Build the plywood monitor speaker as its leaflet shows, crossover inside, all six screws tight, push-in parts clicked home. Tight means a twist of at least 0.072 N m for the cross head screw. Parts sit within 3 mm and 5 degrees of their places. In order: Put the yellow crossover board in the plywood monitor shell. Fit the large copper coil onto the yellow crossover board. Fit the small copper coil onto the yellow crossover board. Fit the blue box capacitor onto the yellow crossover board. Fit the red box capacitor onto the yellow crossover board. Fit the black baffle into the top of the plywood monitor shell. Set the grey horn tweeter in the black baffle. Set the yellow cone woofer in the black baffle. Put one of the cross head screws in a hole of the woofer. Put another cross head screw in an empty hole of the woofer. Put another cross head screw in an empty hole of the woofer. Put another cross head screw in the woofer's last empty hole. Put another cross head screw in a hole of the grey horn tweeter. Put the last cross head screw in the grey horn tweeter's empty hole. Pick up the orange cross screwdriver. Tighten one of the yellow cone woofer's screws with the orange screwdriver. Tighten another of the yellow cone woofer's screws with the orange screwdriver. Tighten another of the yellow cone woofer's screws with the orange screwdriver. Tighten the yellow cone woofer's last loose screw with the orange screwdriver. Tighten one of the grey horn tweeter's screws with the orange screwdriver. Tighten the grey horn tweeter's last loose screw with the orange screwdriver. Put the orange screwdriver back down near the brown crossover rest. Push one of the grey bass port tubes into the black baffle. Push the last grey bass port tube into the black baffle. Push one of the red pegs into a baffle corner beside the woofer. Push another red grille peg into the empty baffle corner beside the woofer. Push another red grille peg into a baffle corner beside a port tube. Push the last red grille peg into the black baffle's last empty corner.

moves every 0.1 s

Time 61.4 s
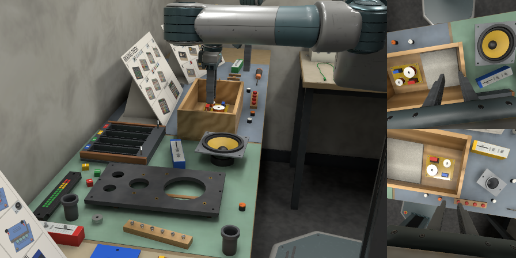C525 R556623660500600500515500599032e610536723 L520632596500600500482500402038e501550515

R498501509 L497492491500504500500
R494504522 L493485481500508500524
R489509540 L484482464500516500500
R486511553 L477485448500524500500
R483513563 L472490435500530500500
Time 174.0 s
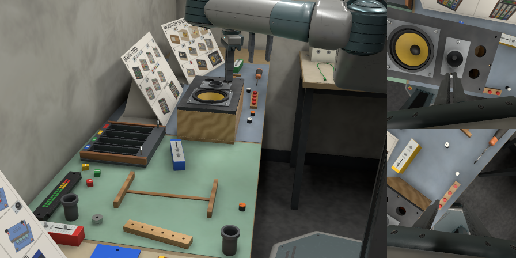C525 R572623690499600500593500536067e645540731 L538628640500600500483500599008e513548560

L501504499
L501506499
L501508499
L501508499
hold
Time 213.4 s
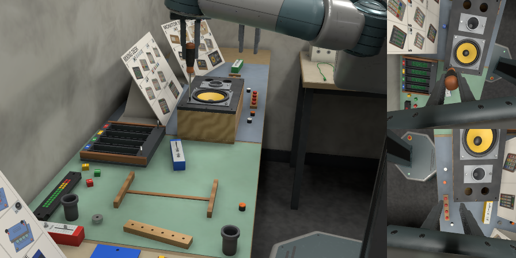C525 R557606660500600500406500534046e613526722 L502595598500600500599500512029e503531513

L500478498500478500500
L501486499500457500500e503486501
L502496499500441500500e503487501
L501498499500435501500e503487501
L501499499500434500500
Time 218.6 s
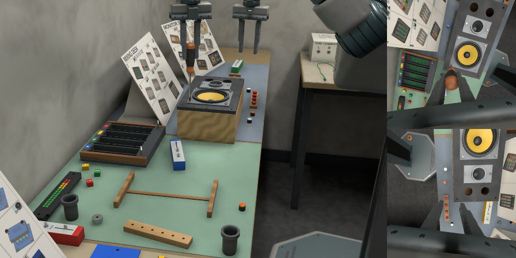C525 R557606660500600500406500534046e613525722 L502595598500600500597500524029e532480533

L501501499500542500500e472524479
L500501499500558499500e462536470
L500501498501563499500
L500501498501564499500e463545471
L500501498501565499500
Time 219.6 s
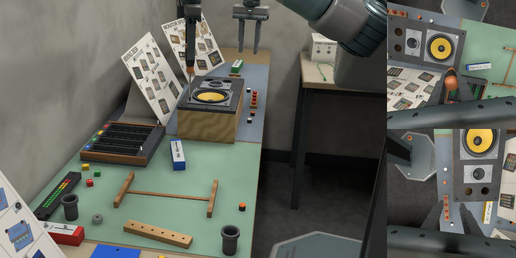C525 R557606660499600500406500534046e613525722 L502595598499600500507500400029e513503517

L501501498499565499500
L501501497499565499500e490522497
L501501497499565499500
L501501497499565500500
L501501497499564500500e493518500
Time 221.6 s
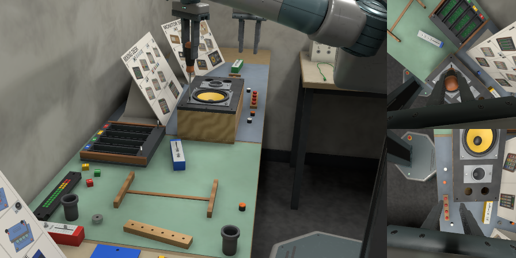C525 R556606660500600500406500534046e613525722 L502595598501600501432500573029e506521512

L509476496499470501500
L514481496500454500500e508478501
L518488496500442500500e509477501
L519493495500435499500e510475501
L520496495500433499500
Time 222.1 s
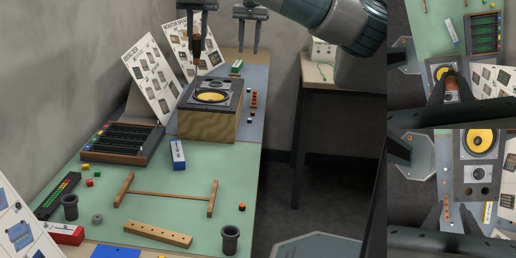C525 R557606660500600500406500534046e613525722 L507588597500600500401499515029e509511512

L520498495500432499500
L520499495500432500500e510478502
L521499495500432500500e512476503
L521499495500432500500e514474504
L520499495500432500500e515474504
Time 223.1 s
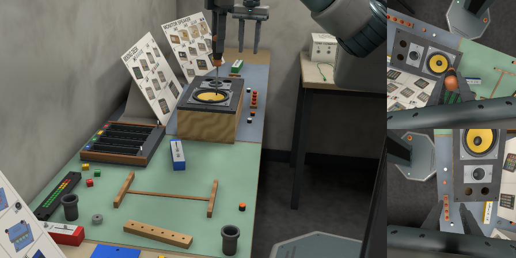C525 R557606660500600500406500534046e613525722 L525588594500600500541500409029e523487516

L520501495500432499500e528469514
L519502495500435500500
L517505495500440500500
L514508495500452500500
L510510496501465500500e520485518
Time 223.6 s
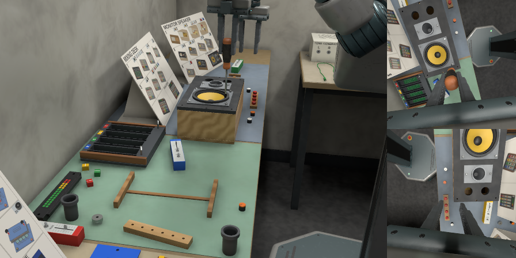C525 R557606660500600500406500534046e613525722 L532590593500600500595500469029e535474523

L505508497500480500500
L502503498
hold
hold
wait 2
L500502498
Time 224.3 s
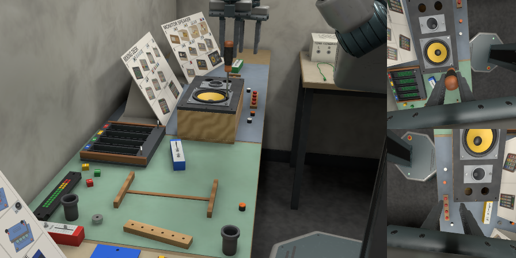C525 R557606660500600500406500534046e613525722 L533592592500600500599500486029e539471526

L500505498
L500508498
L500508499e499503507
hold
L501502499501504500500
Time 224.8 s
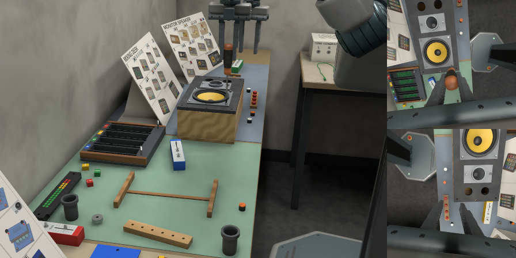C525 R557606660500600500406500534046e613525722 L533594592500600499599500486029e539472528

L501502499501522500500
L501503499501544500500
L500502499500559500500e469526485
L500502499500565499500
L500502499500567499500e469531484
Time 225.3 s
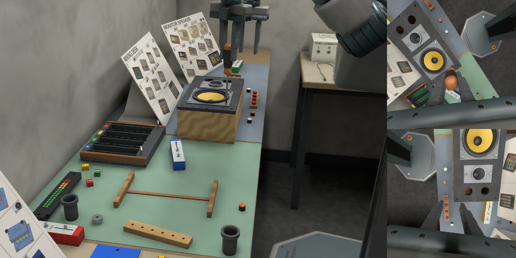C525 R557606660499600500406500534046e613525722 L533594593499600499574500432029e531478523

L501502498501567499500
L501502498501567499500e474531487
L501502498500567499500
L501502499500567499500
L501501498500567499500e479530492
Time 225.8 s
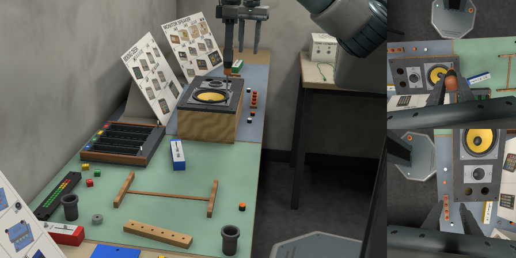C525 R557606660499600500406500534046e613525722 L533595593499600500493500400029e521490517

L501501498500567499500
L501501498500567500500
L501501498499567500500e484527496
L501501497499567500500
L500501497499567500500e487524498
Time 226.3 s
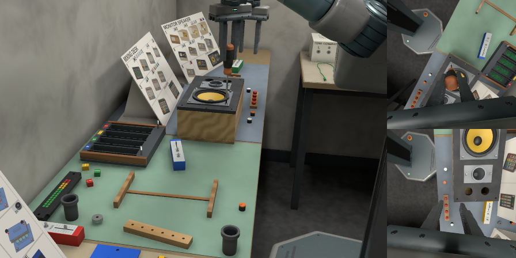C525 R557606660499600500406500534046e613526722 L533595593500600501412500452029e514501514

L500501497499567500500
L500501497499567500500e489522500
L500501497499567501500
L500501497499567501500e492520501
L500501497499567501500
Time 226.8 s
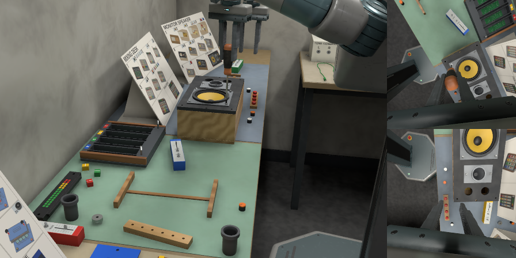C525 R557606660500600500406500534046e613525722 L533595593501600501418500557029e509511512

L500501498499567501500e493519502
L499501498500567501500
L499501498500567501500e493519501
L499501498500567501500
L500501498500567501500e495515502
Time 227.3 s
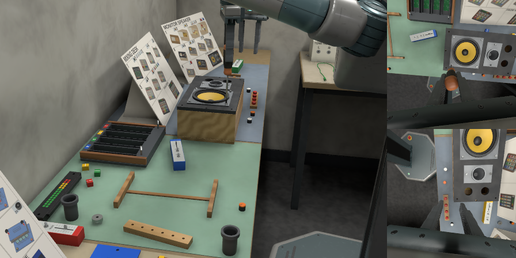C525 R557606660499600500406500534046e613525722 L533595593501600500503500600029e506519512

L500501498500567501500
L500501498501567501500
L500501498501567501500e495518501
L499501499501567501500
L499501499501567501500
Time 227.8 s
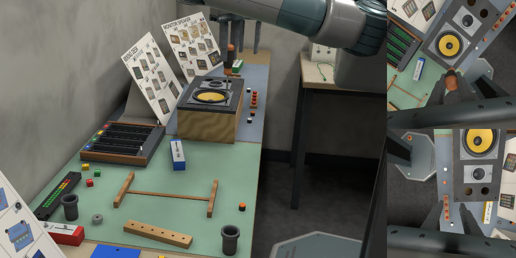C525 R557606660499600500406500534046e613525722 L533595592501600500586500551029e504525513

L500501499501567501500e497516502
L500501499501563500500
L500501499501545500500
L500501499500524500500
hold
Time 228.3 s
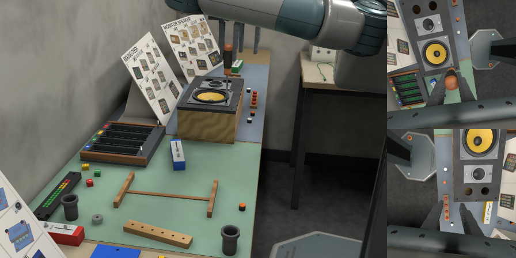C525 R557606660500600500406500534046e613525722 L533595592500600500597500476029e503530513

hold
hold
L501489499
L501479499501496500500
L501478499501478500500e504482497
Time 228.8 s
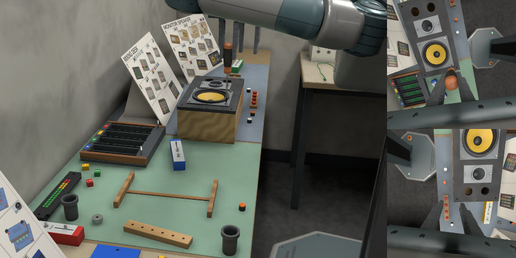C525 R556606660500600500406500534046e613525722 L533592593500600500597500475029e504529513

L501487498500456500500e505480498
L501495499500441500500e505481498
L501499499500435500500e504484498
L500499499500434500500
L500499498500434500500e505484498
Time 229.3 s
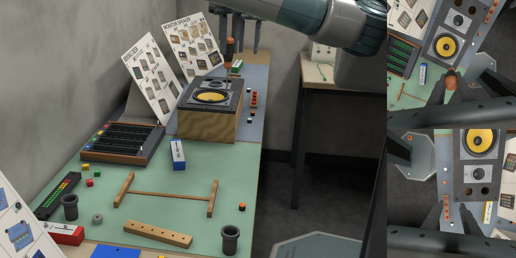C525 R557606660500600500406500534046e613525722 L533589593500600500586500552029e506521512

L500499498500434501500
L501499498500433501500
L502499499500433500500e507482500
L501499499500433500500
L500498499500434500500
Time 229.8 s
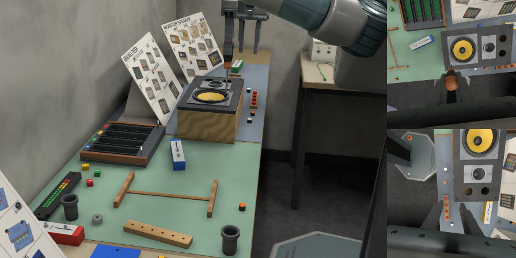C525 R557606660500600500406500534046e613526722 L533589593500600500503500600029e509513512

L501498499500434500500e508480500
L501499499500434500500
L501499499500433501500e510477501
L501499498500433500500
L501499499500433500500e511478502
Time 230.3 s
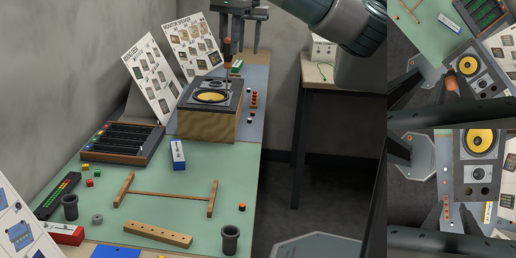C525 R557606660500600500406500534046e613525722 L533589593500600500417500557029e513503512

L501498499500433500500
L501498499500433500500e514476504
L501499498500434500500
L501499498500434500500e515477505
L500499498500434500500
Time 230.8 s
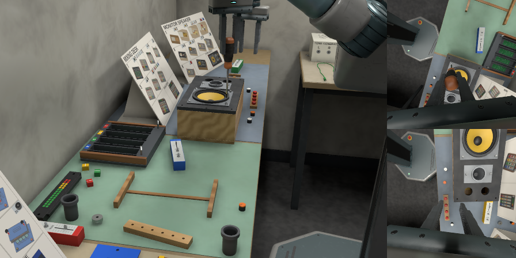C525 R557606660500600500406500534046e613525722 L533589593500600500404500470029e518493514

L500499499500433501500e518474508
L501499499500433500500
L501499499500433500500e522473510
L501498499501434500500
L500498499500434501500
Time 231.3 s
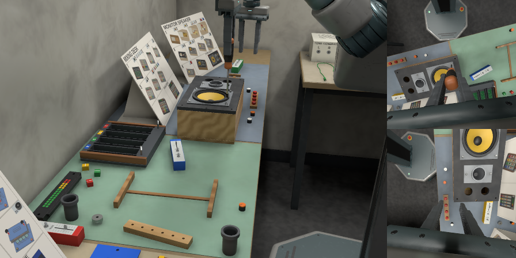C525 R557606660500600500406500534046e613525722 L533589593500600500483500401029e527482518

L501498498500434500500e527474515
L501499498500433500500
L501499499501433500500
L501499498500433501500e533476521
L500499498500434500500
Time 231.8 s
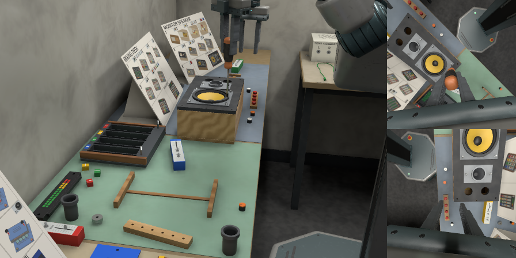C525 R557606660500600500406500534046e613525722 L533589593500600500574500433029e540470525

L500499499500437500500e534480524
L500499499500456500500
L500498499500477501500
hold
hold
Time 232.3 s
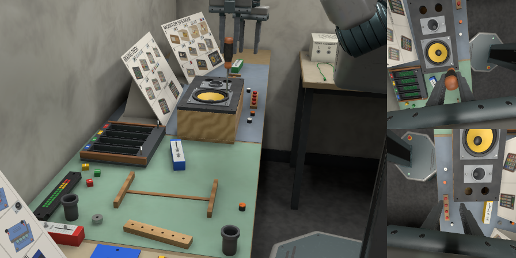C525 R557606660500600500406500534046e613525722 L533589593500600500599500486029e550464532

hold
hold
hold
L501508498
L501516497
L501519497
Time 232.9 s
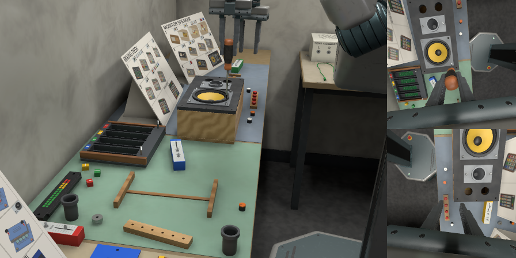C525 R557606660499600500406500534046e613525722 L533592592500600500599500485029e549465533

L501514498
L501507499
L501503499501503500500
L501502499501522500500
L501502499500543500500e465521480
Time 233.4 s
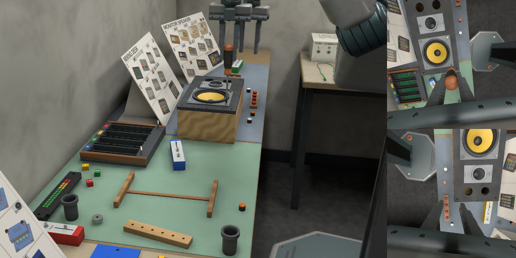C525 R557606660499600500406500534046e613525722 L533595592500600500598500479029e547467534

L501502499500559499500e452532471
L500502498500565499500e443543465
L500502498501567498500
L500502498501567498500
L501502498500567498500e465535482
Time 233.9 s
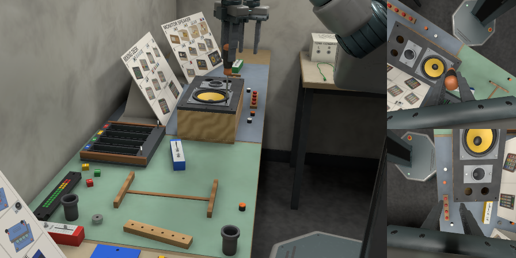C525 R556606660500600500406500534046e613526722 L533595593499600500541500409029e529481521

L501502498500567499500
L502502498500567499500e475530490
L501502498499568499500
L501502497499568499500
L501502497499567499500e480530493
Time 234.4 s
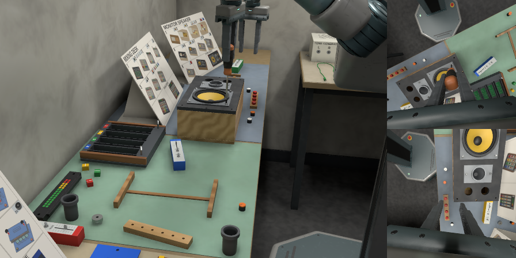C525 R557606660499600500406500534046e613525722 L533595593499600500446500416029e519492516

L501502497499567499500
L501502497499567500500e485526497
L501502497499567500500
L501502497499567500500e487525499
L500502497498567500500
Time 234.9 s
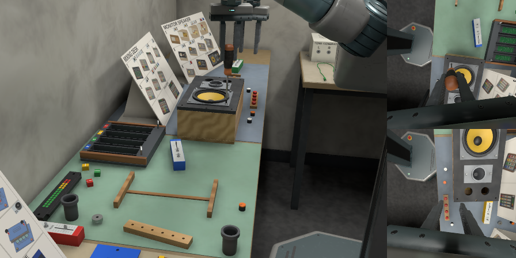C525 R557606660499600500406500534046e613525722 L533595593500600501400500490029e513503513

L500502497499568500500e489524500
L500501497499568501500
L500501497499567501500
L500501497499567501500e492520501
L499501497499567501500
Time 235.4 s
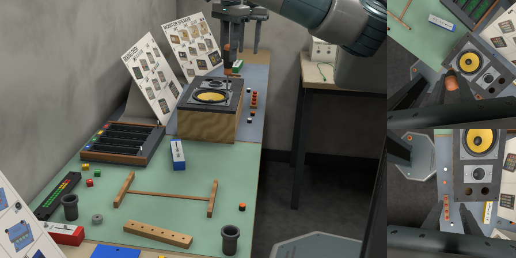C525 R557606660499600500406500534046e613525722 L533595593501600501446500584029e509512512

L499501497500567501500e494518502
L500501497500567501500
L500501498500567501500e494517502
L500501498500568501500
L499501498500568501500
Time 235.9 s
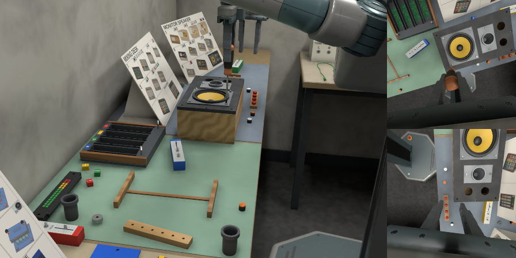C525 R557606660499600500406500534046e613525722 L533595592501600500532500595029e506520512

L499501498500568501500e495518501
L500501498501567501500
L500501499501567501500e496515500
L500501499501567501500
L500501499500564500500
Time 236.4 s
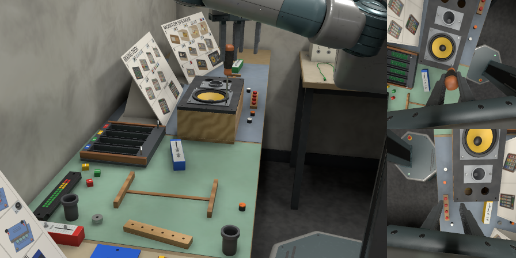C525 R557606660499600500406500534046e613525722 L533595592500600500599500514029e504526513

L500501499500545500500
L500501499501524500500
hold
hold
hold
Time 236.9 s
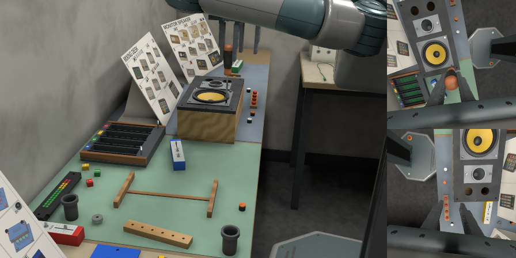C525 R557606660500600500406500534046e613525722 L533595592500600500597500474029e503529513

L501490499e502492499
L501480499500496500500
L501478499500478500500
L501486498500457500500
L501495499500441500500e504484498
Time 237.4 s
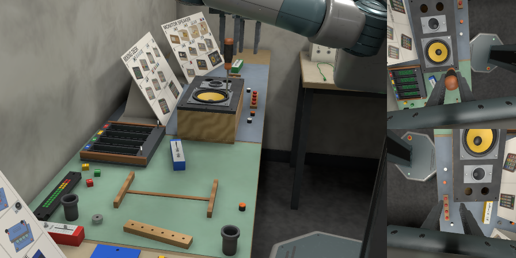C525 R557606660500600500406500534046e613525722 L533590592500600500600500496029e505524513

L500499499500435500500e505483498
L500499499500434500500
L501499499501434500500e506483498
L501498498501434501500
L501498498500433501500e507480500
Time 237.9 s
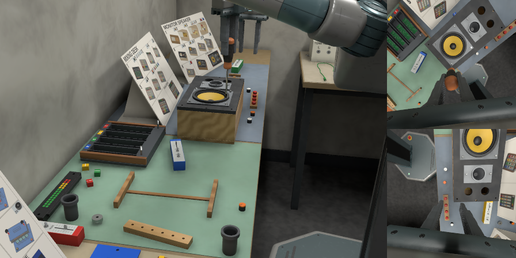C525 R557606660500600500406500534046e613525722 L533590592500600500559500581029e507516512

L501499498500433500500
L501499499500433500500e507482501
L501499499500434500500
L501499499500434500500e509479501
L500499499500434500500
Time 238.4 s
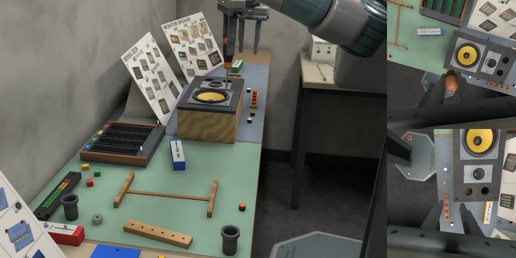C525 R557606660500600500406500534046e613525722 L533590592500600500464500593029e511508512

L501499499500433500500e511478501
L501499499500433500500
L501498499500433500500e512477503
L501498498500433500500
L500499498500433501500e514476504
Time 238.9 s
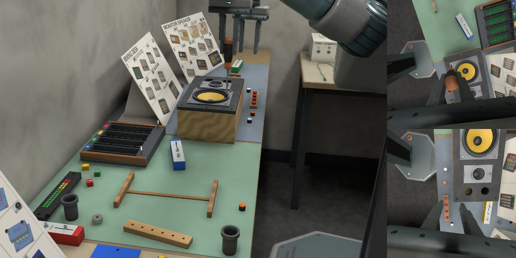C525 R557606660500600500406500534046e613525722 L533589593500600500402500520029e516498513

L501499498500434500500
L501499499500434500500e517475506
L501498499501434500500
L500499499500433501500e520473509
L501499499500433500500
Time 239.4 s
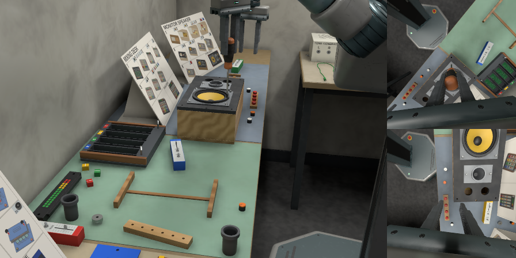C525 R557606660500600500406500534046e613525722 L533590592500600500430500428029e523487515

L501499499500433500500e523474512
L501499499500434500500
L500498498500434500500e528473515
L501498498500434500500
L500498498501433501500
